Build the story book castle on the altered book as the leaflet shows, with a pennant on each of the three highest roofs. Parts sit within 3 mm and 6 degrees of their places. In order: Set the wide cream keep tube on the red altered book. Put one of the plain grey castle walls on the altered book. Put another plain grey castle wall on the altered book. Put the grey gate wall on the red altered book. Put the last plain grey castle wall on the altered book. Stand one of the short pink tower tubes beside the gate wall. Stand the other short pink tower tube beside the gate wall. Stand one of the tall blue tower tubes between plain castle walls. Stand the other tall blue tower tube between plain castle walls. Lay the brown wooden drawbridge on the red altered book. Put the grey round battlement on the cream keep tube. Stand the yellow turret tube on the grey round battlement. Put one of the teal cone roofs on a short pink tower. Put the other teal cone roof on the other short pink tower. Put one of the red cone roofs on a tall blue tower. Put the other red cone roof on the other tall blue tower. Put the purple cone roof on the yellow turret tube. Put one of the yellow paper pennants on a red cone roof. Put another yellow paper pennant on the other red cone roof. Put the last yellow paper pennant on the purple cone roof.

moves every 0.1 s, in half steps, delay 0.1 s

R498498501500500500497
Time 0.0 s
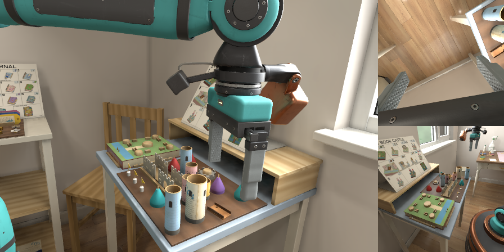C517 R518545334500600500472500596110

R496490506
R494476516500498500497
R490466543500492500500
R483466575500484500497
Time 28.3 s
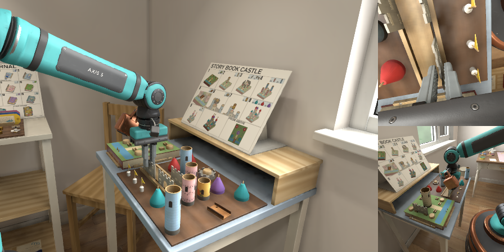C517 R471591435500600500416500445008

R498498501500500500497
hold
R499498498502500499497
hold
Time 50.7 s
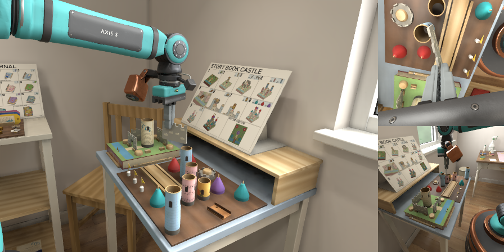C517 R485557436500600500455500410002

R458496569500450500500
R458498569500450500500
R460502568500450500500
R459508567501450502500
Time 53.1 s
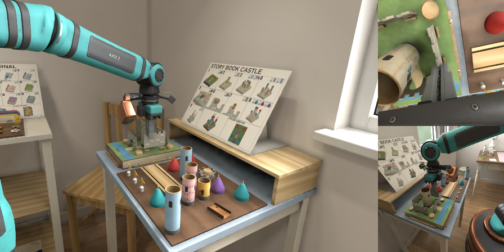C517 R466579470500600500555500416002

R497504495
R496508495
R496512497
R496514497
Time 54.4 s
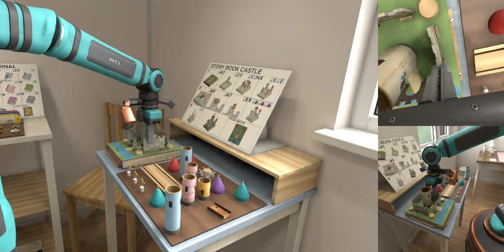C517 R466584469500600500555500416006

hold
hold
hold
hold
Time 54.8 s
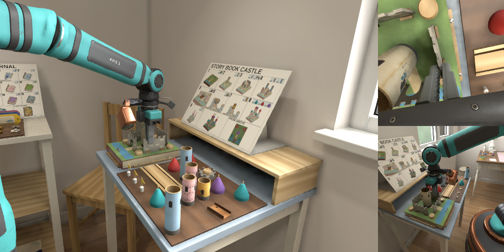C517 R466584469500600500555500416007

hold
hold
R498494496500500500507
R498476496
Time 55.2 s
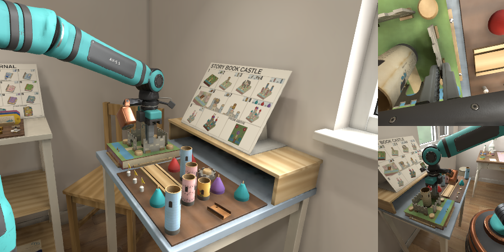C517 R466584469500600500555500416007

R500452496500502500500
R506418486502508499500
R516398468502514499500
R531402436502522499500
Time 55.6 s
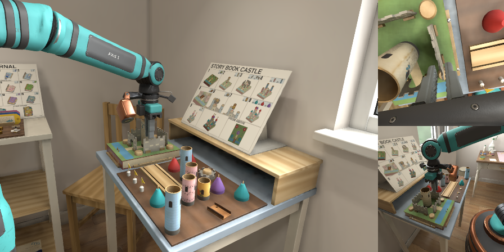C517 R467574468500600500552500415014

R547422408500528500500
R559454387500532500500
R564476376500532500536
R567492372499532498500
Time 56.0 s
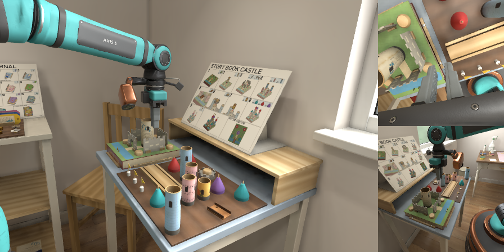C517 R475564452500600501537501407014

R568496369499532498500
R569500371497534499500
R568500369497534499500
R569500371497534499500
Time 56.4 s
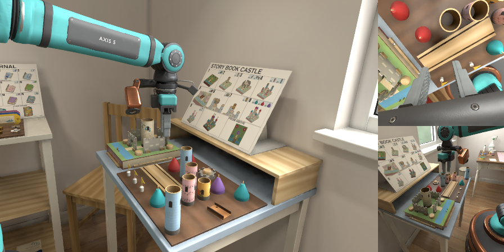C517 R487563431500600501520501402050

R568500369499534498500
R567508372499534498500
R564522376499532498500
R554546396497530499500
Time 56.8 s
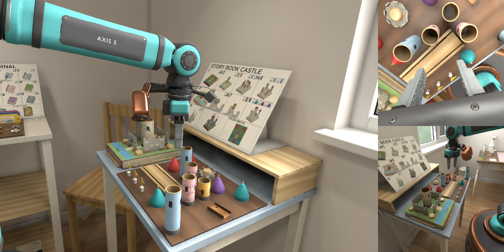C517 R498564410500600501501501400050

R543566419497526499500
R527568449497518499500
R514558473
R504534489
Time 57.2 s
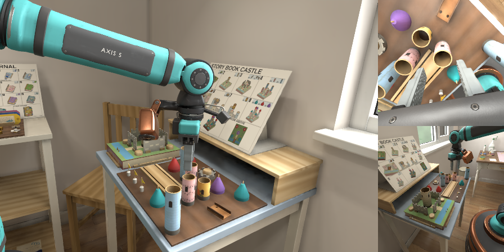C517 R503575399500600500489500401050

hold
hold
hold
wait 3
R498500501
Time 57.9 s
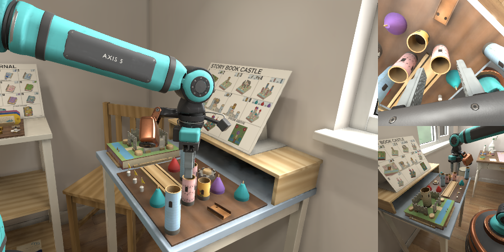C517 R504577399500600500489500401050

hold
hold
R498510501
R496520502
R498532501
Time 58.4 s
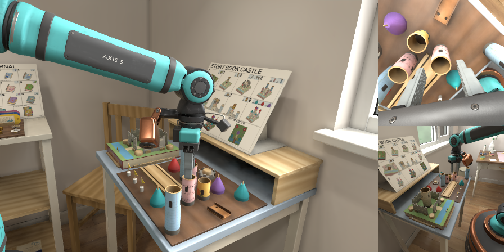C517 R504579399500600500489500401050

R498534501
R497532499
R497524499
R497514499
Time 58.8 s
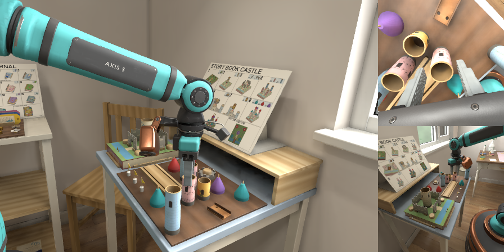C517 R503584399500600500489500401050

hold
hold
R500498500500502500497
hold
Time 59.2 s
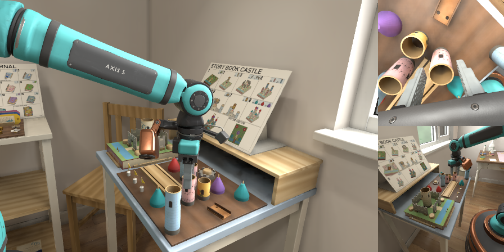C517 R503585399500600500489500401047

R497498499500500500497
R497498499
R497498499500500500497
hold
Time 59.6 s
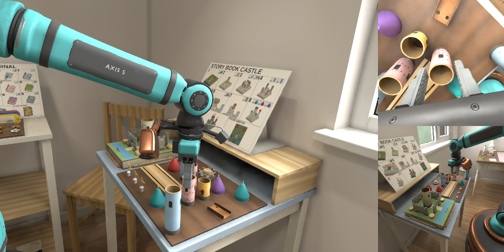C517 R503585399500600500488500401041

R500498500500500500497
hold
R497498499500500500497
R497498499
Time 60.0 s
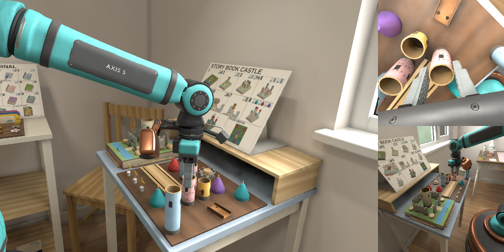C517 R504585399500600500488500401035

R497498499500500500497
hold
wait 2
R497476499
R498452501
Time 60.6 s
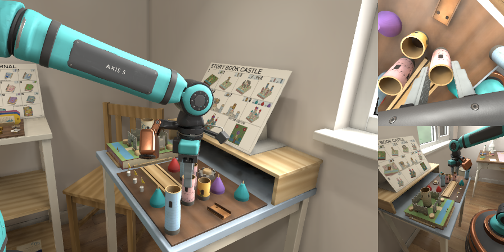C517 R503585399500600500488500401035

R496414502500502500500
R493388508
R486368516500504500500
R478362528500504500500
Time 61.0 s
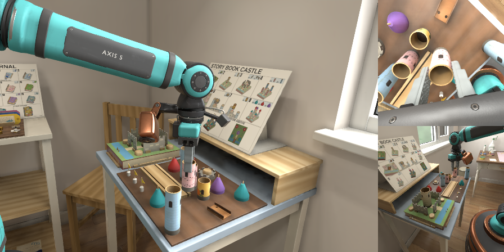C517 R503569400500600500487500401035

R467366543500506500500
R457376559500506500500
R444394576500506500500
R435410590
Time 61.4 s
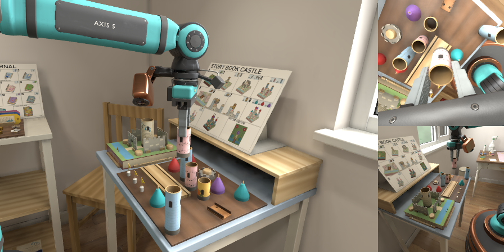C517 R497548409500600499484499401035

R425432601502504499500
R419450608502506499500
R415468613503506501500
R415482617503506501500
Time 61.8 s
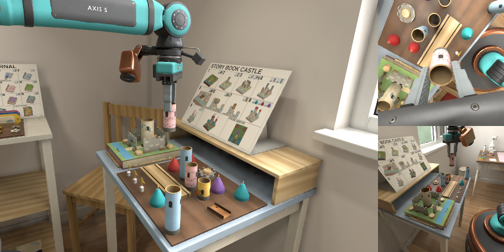C517 R484538426501600499481499402035

R415492617501504502500
R414496620501504502500
R413498618501504502500
R411500619503506501500
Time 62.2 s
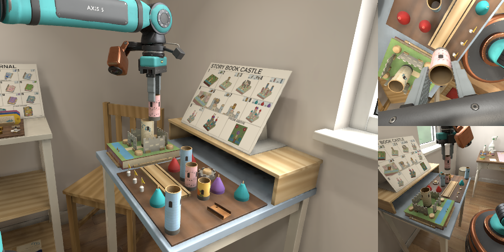C517 R471537446500600499478499402035

R413500618
R413500618503506501500
R414500620
R413502618501506502500
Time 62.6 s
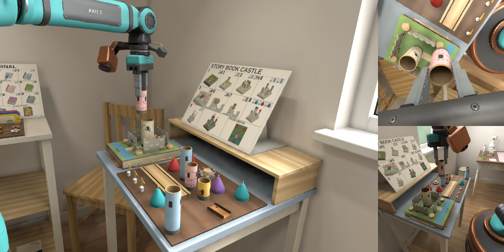C517 R457537465501600499475499403035

R413504618
R414514615503506501500
R423540602
R438574583503504501500
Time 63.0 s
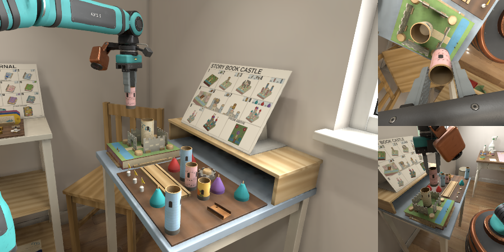C517 R443540484501600499472499404035

R461606552
R479628526
R492632506
R497622499
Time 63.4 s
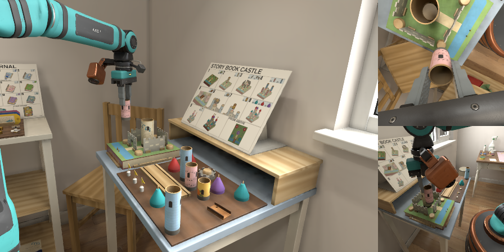C517 R439559491500600499471500404035

R499594498
R499566498
R496536497
hold
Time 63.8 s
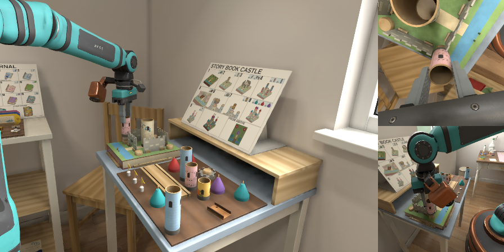C517 R439572491500600500471500404035

hold
R499498498
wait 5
R500496496
hold
hold
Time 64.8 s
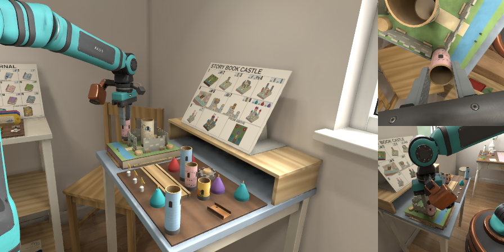C517 R439573491500600500471500404035

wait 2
R497500499
R497504499
R497508499
R499512498
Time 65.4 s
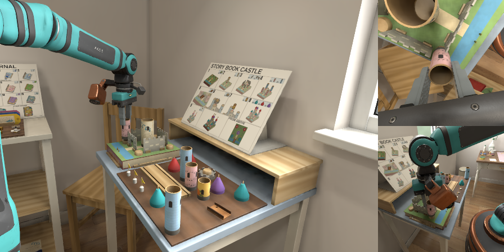C517 R438573491500600500471500404035

R499512498
R499514498
R498514496
R498514496
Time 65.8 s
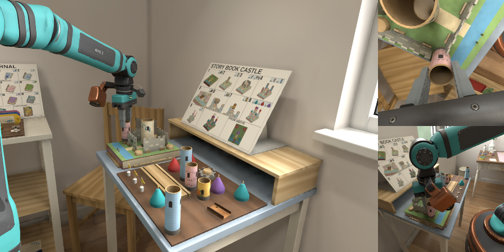C517 R439576491500600500471500404035

R499512498
R499510498
R499506498
hold
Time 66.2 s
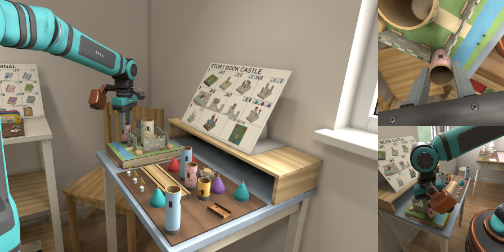C517 R439578491500600500471500404035

hold
hold
R499498498500500500510
hold
hold
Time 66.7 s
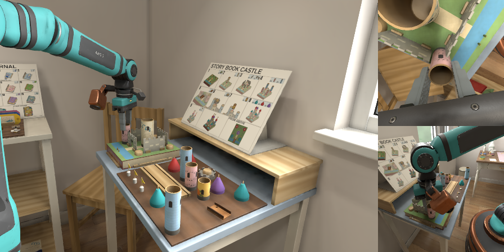C517 R439578491500600500471500404045

hold
R498494496
R498476496
R500454496
R511420486
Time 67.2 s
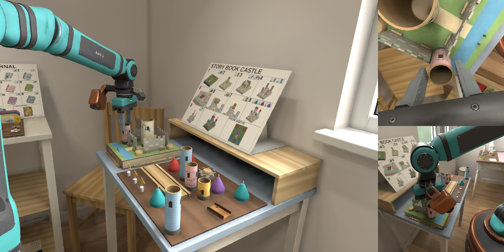C517 R439577491500600500471500404045

R525400470500502500500
R550408442500504500500
R571430421500506500500
R587462404500508500500
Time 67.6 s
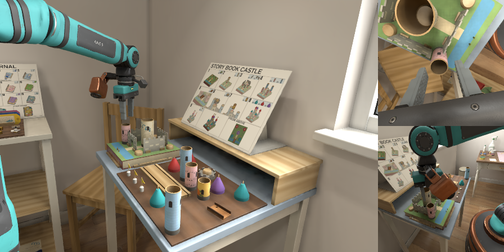C517 R443563485500600500470500405045

R594482396500508500505
R597492393499508498500
R596498391499508498500
R599498392499508498500
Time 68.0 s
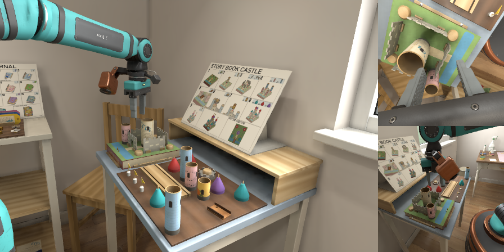C517 R459559469499600501466500406050

R599500392499508498500
R599500392497508499500
R598498390
R599498392497506499500
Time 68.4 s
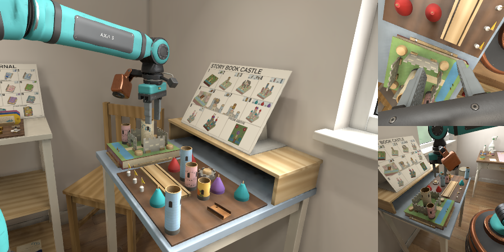C517 R475559452499600501462500408050

R599500392499508498500
R599500392499508498500
R597504393499508498500
R594518396499508498500
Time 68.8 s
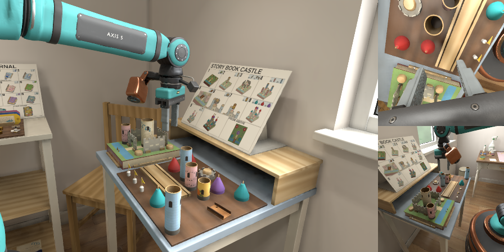C517 R491559434499600501458500409050

R587540404
R563568429
R537588457496502497500
R514584482
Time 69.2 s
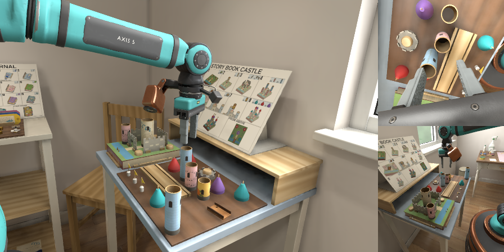C517 R504566420499600501456501410050

R504566494
R499536498
hold
hold
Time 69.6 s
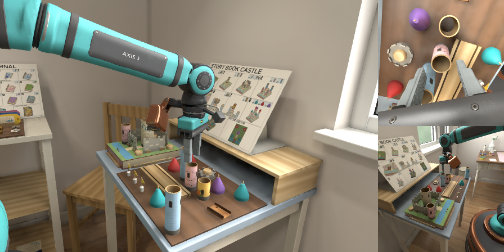C517 R505577419500600500455500411050

hold
R499512498
R499522498
R499534498
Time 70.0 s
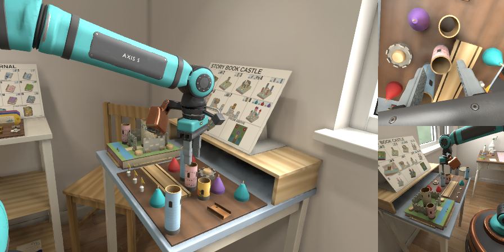C517 R505579419500600500455500411050

R497534499
R497530499
R498524501
hold
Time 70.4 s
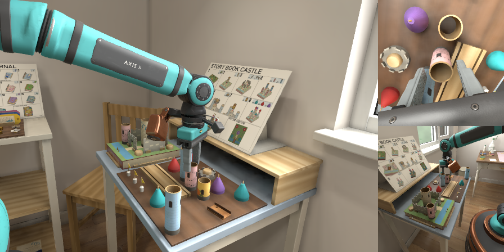C517 R505584419500600500455500411050

hold
R499500498
R499498498500500500497
hold
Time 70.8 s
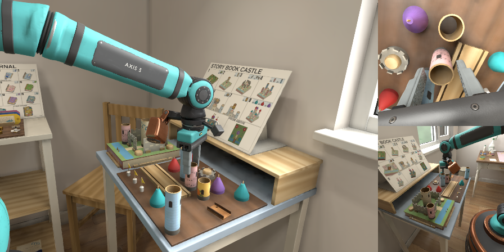C517 R505585419500600500455500411047

R499498498500500500497
hold
R497498499502500499497
hold
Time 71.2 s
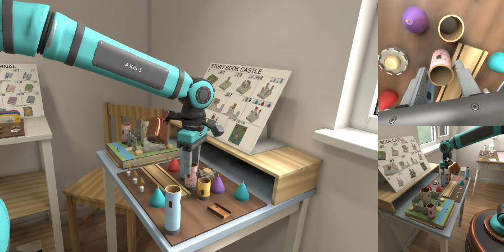C517 R505585419500600500455500411041

R497498499500500500497
hold
R500498500500500500497
hold
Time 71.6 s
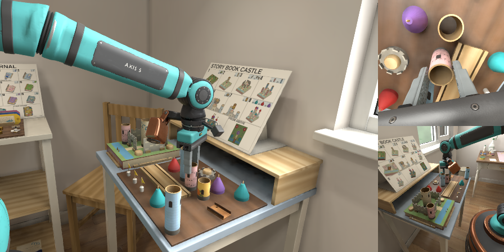C517 R505585419500600500455500411036

R499496498500500500497
hold
hold
hold
R497480499
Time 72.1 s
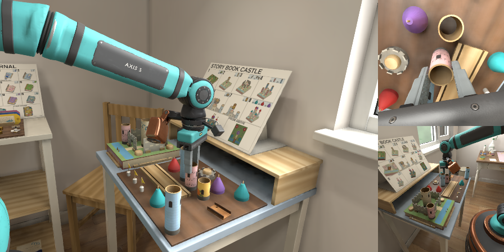C517 R505585419500600500455500411035

R497456499
R497418499
R497390499
R496370502
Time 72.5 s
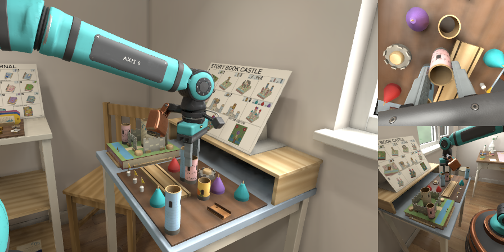C517 R505575419500600500455500411035

R492364506
R475370521500496500500
R455384540500494500500
R430410561500490500500
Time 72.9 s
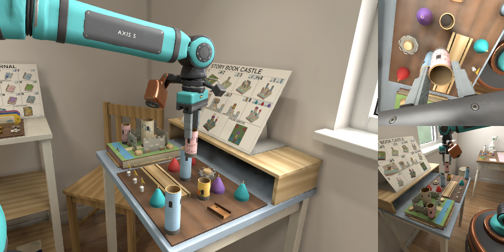C517 R502554422500600500457500410035

R412438576500490500500
R402466586500490500500
R397484590500490500500
R394494594500490500500
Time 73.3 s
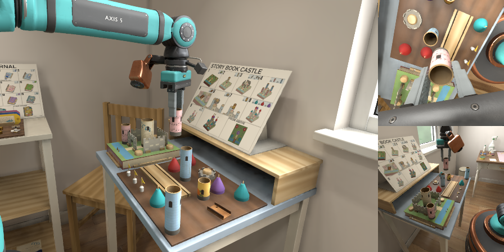C517 R488546435501600499462500408035

R392498594501490502500
R392500594501490502500
R394504594501490502500
R395514591501490502500
